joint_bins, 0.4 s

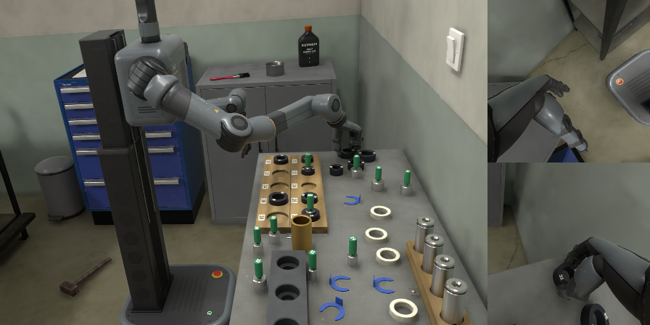R joints 53 21 -52 72 43 -55 17, 686 21 874, 0 0 -100, 80 59 0, 45, tips 17 15 123, 26 77 125, 6 78 124, -13 40 64. L joints -32 18 -8 132 8 -100 8, 239 316 776, -62 9 -78, -78 -5 62, 96, tips 17 13 122, 29 -106 123, 6 -107 125, -18 -107 121. Torso joints 674. Base. Camera 492 -1485 1543, -10 90 -42, 99 8 -8

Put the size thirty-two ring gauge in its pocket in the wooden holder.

124 146 130 160 135 116 129 81 127 129 128 128 126 128 128 127 128 128 128 125 127 128 128 129 128 128 128 255 128 128 128 128 128 128 128 128 128 128 128 128 127 128 128 128
